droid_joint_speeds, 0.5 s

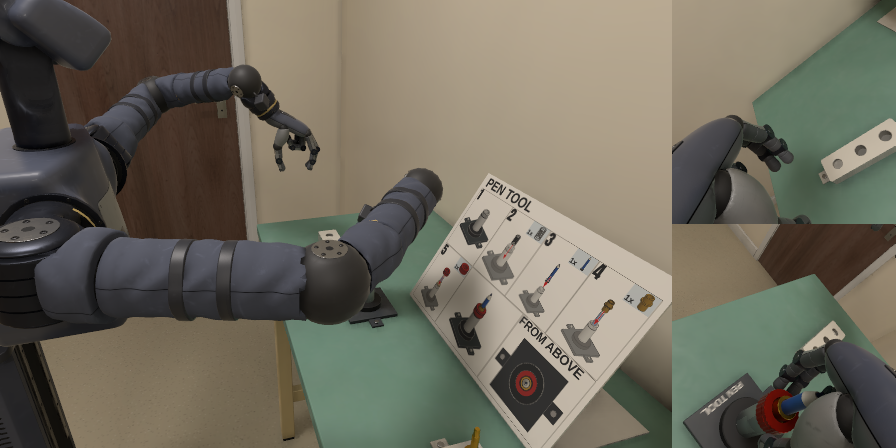R joints 88 23 -87 70 121 -75 -66, 558 -27 93, 0 0 -100, -33 94 0, 42, tips 15 18 124, 24 75 126, 6 75 125, -10 40 66, -21 39 60. L joints 122 70 -102 122 79 -77 53, 489 284 217, 0 0 -100, -100 1 0, 50, tips 15 -14 124, 24 -79 126, 6 -79 125, -10 -40 66, -21 -39 59. Torso joints 629. Base. Camera 252 -759 564, 28 86 -43, 95 -31 1

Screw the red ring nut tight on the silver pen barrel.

[0.02, -0.30, 0.00, -0.48, 0.10, -0.56, -0.81, 0.56, 0.000, 0.000, 0.000, 0.000, 0.000, 0.000, 0.000, 0.000, 0.000, 0.000, 0.000, 0.000, 0.000, 0.000, 0.000, 0.00, -0.01, 0.00, 0.00, 0.00, -0.01, 0.00, 0.48, 0.000, 0.000, 0.000, 0.000, 0.000, 0.000, 0.000, 0.000, 0.000, 0.000, 0.000, 0.000, 0.000, 0.000, 0.000, -0.002, 0.000, 0.000, 0.000]
